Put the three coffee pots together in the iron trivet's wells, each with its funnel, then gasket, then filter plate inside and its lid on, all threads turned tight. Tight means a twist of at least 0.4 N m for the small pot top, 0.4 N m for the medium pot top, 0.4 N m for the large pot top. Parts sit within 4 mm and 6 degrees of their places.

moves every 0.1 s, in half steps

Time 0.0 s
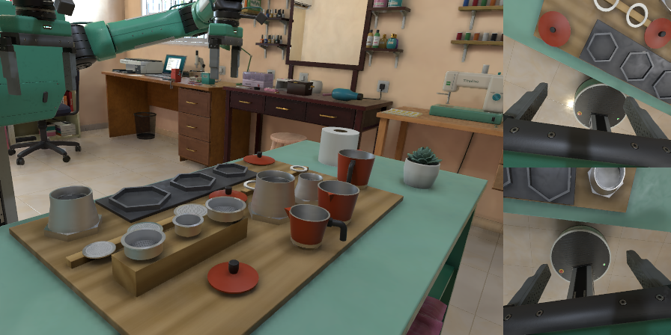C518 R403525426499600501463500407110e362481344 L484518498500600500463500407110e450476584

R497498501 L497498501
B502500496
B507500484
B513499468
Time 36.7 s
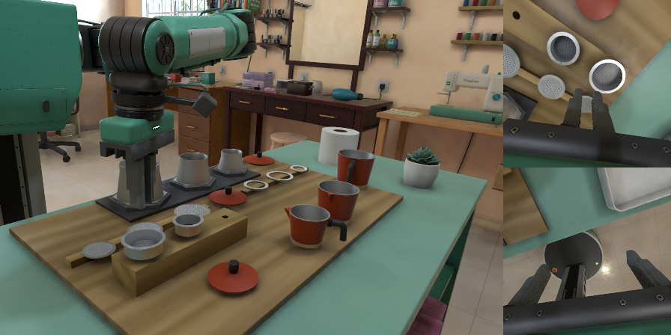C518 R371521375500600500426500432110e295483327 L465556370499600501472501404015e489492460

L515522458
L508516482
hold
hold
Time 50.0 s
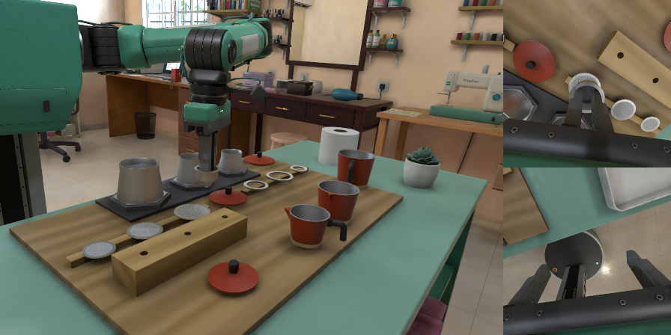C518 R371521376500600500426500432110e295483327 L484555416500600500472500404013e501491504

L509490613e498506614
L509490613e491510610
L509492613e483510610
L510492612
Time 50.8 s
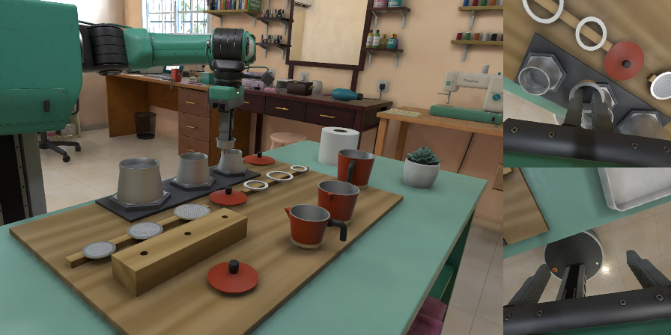C518 R371521376500600500426500432110e295483327 L489552463500600500472500404013e491498554

L509494611
L507498605
L506512579502500501500
L504528550
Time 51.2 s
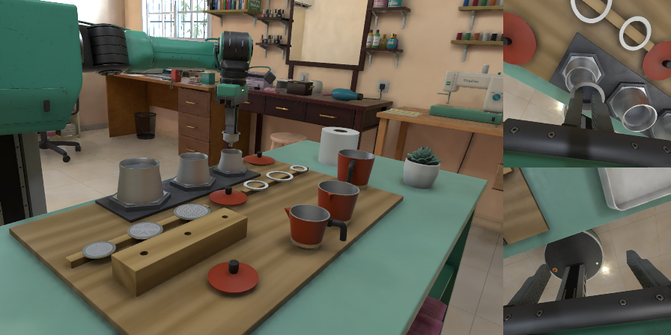C518 R371521376500600500426500432110e295483327 L491553483500600499472499404013e478505574

L501538523
L499538506
L497524501
L497508501
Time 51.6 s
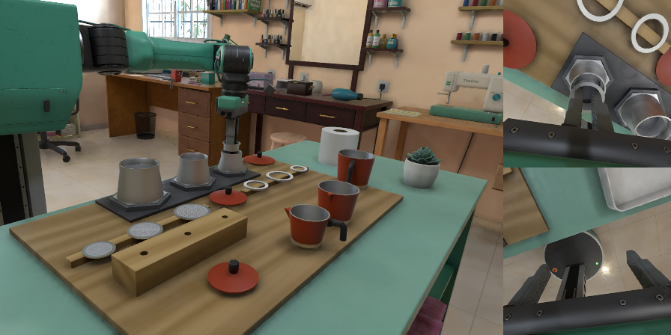C518 R372521376500600500426500432110e295483327 L492560484500600500472500404013e475506576

hold
hold
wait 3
L497498498
hold
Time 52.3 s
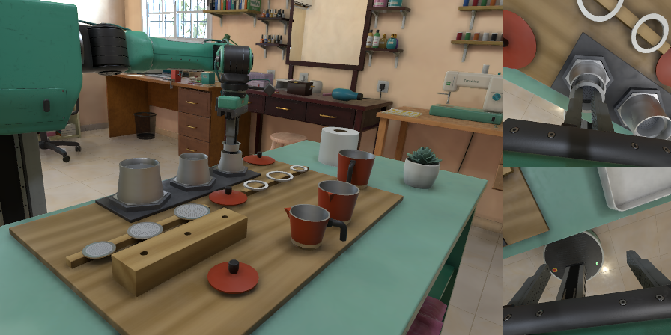C518 R372521376500600500426500432110e295483327 L491560484500600500472500404013e476506576

hold
hold
L500502500
L502508501
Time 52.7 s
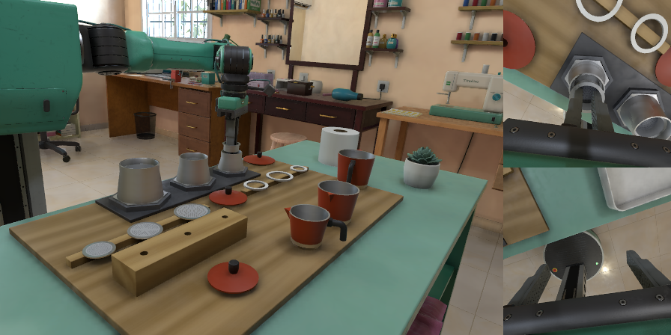C518 R372521376500600500426500432110e295483327 L492561484500600500472500404013e476506576

L500516500
L499518502
L497516501
L497510501
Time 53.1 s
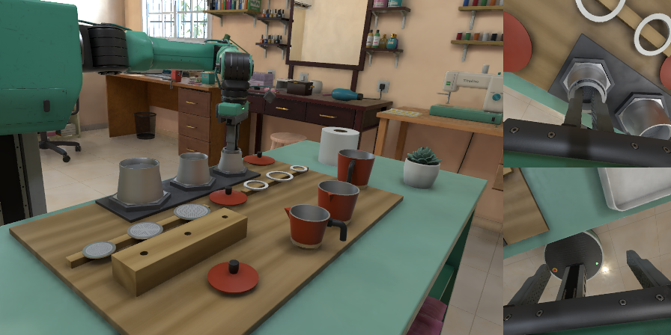C518 R372521376500600500426500432110e295483327 L492565484500600500472500404013e476506576

L497504501
hold
hold
L498512499
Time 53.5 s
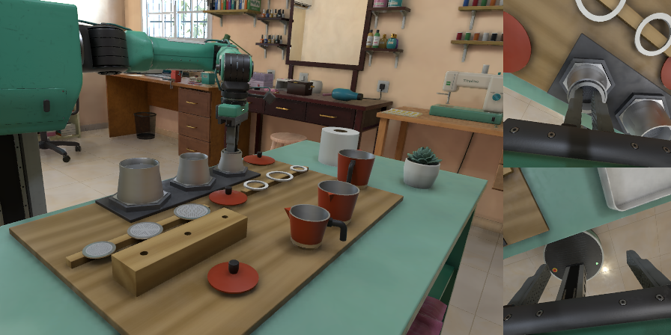C518 R372521376500600500426500432110e295483327 L492565484500600500472500404013e476506576

L498524499
L497518501
L497506501
L497500501
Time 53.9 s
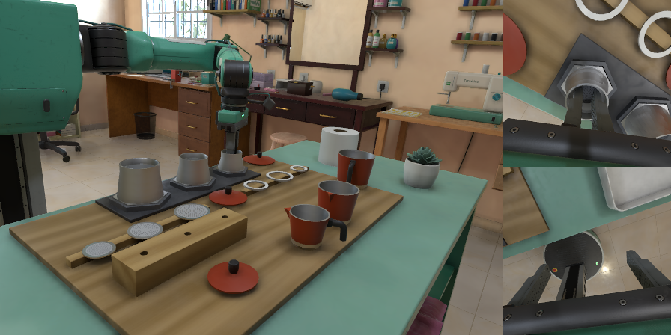C518 R372521376500600500426500432110e295483327 L492569484500600500472500404013e476506576

hold
L497498501500500500494
hold
hold
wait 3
